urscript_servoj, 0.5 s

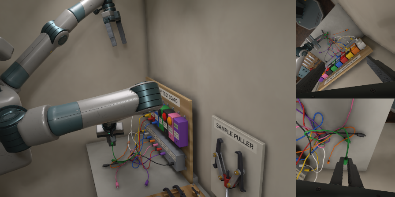R joints 104 33 -121 129 -130 38 -124, 530 -17 980, 30 52 -80, -87 50 0, 13. L joints 137 -16 135 26 57 111 127, 698 87 1486, 13 -19 -97, 82 57 0, 128. Torso joints 751. Base. Camera -49 -1100 1572, 59 76 -28, 78 -62 -6
servoj([1.8085, 0.5834, -2.1186, 2.2535, -2.2645, 0.6575, -2.1676]) # right
rq_move(230) # right
servoj([2.3920, -0.2757, 2.3595, 0.4498, 1.0034, 1.9418, 2.2142]) # left
rq_move(0) # left
set_torso([0.751])
set_base([0.000, 0.000, 0.0000])

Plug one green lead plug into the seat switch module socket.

servoj([1.8177, 0.7415, -2.0399, 2.2837, -2.3256, 1.0148, -1.7295]) # right
rq_move(255) # right
servoj([2.3917, -0.2758, 2.3593, 0.4511, 1.0032, 1.9413, 2.2136]) # left
set_base([0.000, 0.000, -0.0002])
